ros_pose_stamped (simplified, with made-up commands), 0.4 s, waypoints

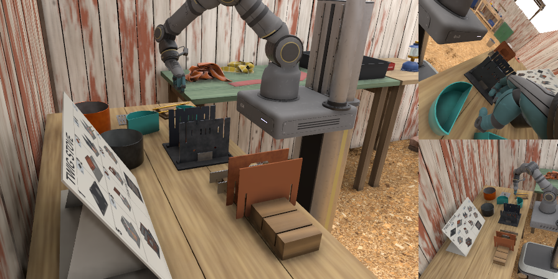R 375 -166 142, -1 -1 -100, -5 100 -1, 17, tips 14 19 91, 14 61 91, 5 37 62. Base. Camera 717 997 497, -34 -85 -41, -93 36 3
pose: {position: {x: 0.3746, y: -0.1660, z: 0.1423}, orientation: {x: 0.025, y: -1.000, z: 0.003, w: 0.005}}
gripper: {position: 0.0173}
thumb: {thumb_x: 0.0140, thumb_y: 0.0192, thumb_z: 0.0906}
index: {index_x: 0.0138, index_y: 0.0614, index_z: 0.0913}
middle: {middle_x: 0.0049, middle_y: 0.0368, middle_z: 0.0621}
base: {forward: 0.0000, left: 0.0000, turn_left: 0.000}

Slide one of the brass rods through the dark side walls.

pose: {position: {x: 0.3731, y: -0.2864, z: 0.0915}, orientation: {x: 0.039, y: -0.996, z: 0.078, w: -0.002}}
gripper: {position: 0.0139}
thumb: {thumb_x: 0.0141, thumb_y: 0.0200, thumb_z: 0.0907}
index: {index_x: 0.0150, index_y: 0.0547, index_z: 0.0917}
middle: {middle_x: 0.0049, middle_y: 0.0368, middle_z: 0.0629}
base: {forward: 0.0000, left: -0.0001, turn_left: 0.000}
